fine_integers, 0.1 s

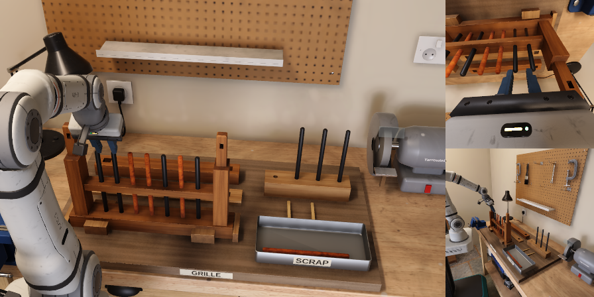R 403 100 288, 41 11 -91, -25 97 1, 26. Camera -455 -477 1001, 77 26 -58, 32 -95 1
40271,9980,28777,-3422,26839,835,2557

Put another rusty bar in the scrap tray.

40755,8584,28794,-1201,27038,281,2557
